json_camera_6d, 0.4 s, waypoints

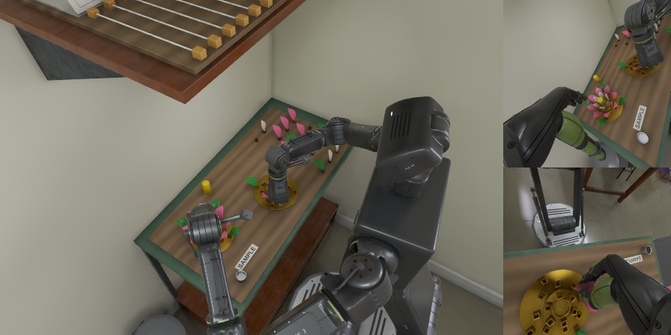R 106 104 1325, -6 20 98, 17 97 -19, 4, tips 14 34 124, 23 52 126, 7 54 125, -10 43 56, -22 42 51. L -113 179 996, 4 63 78, 31 73 -61, 96, tips 15 12 123, 21 -106 124, 4 -106 125, -13 -107 122, -28 -104 102. Base. Camera 1192, -4 -63 -78
{"right": {"position": [0.106, 0.104, 1.325], "rotation": [0.984, -0.158, 0.088, 0.172, 0.968, -0.185], "gripper": 0.004, "thumb": [0.014, 0.034, 0.124], "index": [0.023, 0.052, 0.126], "middle": [0.007, 0.054, 0.125], "ring": [-0.010, 0.043, 0.056], "little": [-0.022, 0.042, 0.051]}, "left": {"position": [-0.113, 0.179, 0.996], "rotation": [0.949, -0.271, 0.164, 0.313, 0.730, -0.608], "gripper": 0.096, "thumb": [0.015, 0.012, 0.123], "index": [0.021, -0.106, 0.124], "middle": [0.004, -0.106, 0.125], "ring": [-0.013, -0.107, 0.122], "little": [-0.028, -0.104, 0.102]}, "base": [0.000, 0.000, 0.000]}

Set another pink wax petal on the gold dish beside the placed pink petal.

{"right": {"position": [0.107, 0.104, 1.327], "rotation": [0.987, -0.138, 0.084, 0.151, 0.972, -0.180], "gripper": 0.000, "thumb": [0.017, 0.049, 0.120], "index": [0.021, 0.043, 0.122], "middle": [0.006, 0.049, 0.122], "ring": [-0.010, 0.043, 0.056], "little": [-0.021, 0.042, 0.051]}, "left": {"position": [-0.113, 0.179, 0.996], "rotation": [0.949, -0.270, 0.165, 0.313, 0.729, -0.608], "gripper": 0.096, "thumb": [0.015, 0.012, 0.123], "index": [0.021, -0.106, 0.124], "middle": [0.004, -0.106, 0.125], "ring": [-0.013, -0.107, 0.122], "little": [-0.028, -0.104, 0.102]}, "base": [0.000, 0.000, 0.000]}
